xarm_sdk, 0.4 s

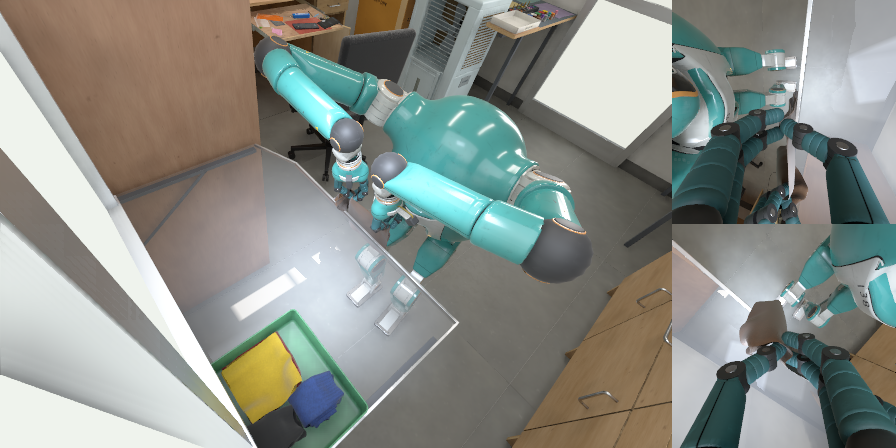R 294 -126 934, -29 2 -96, -63 75 20, 0, tips 0 -6 146, 12 6 147, -12 4 147. L 303 7 941, -32 2 -95, 95 -7 -32, 0, tips 0 5 142, 12 -8 145, -12 -7 145. Base. Camera 814 227 1574, -50 -38 -78, -71 69 12
right.set_servo_cartesian([294.4, -126.2, 933.6, 168.1, -11.7, -137.3])
right.set_gripper_position(0)
right.move_thumb(0.0, -5.6, 146.0)
right.move_index(11.5, 5.6, 147.5)
right.move_middle(-11.5, 4.4, 147.0)
left.set_servo_cartesian([302.6, 6.5, 940.8, -161.6, 0.1, 85.5])
left.set_gripper_position(0)
left.move_thumb(0.0, 4.7, 141.6)
left.move_index(11.5, -8.1, 145.1)
left.move_middle(-11.5, -6.8, 144.7)
base.move(0.0, 0.0, 0.0)

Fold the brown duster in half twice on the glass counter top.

right.set_servo_cartesian([329.0, -130.3, 927.7, 175.6, -4.7, -139.7])
right.move_thumb(0.0, 18.8, 131.4)
right.move_index(11.5, -15.2, 136.8)
right.move_middle(-11.5, -15.2, 136.5)
left.set_servo_cartesian([338.1, 2.9, 933.0, -166.1, -0.2, 85.5])
left.move_thumb(0.0, -8.9, 134.4)
left.move_index(11.5, 6.8, 137.9)
left.move_middle(-11.5, 6.1, 138.5)
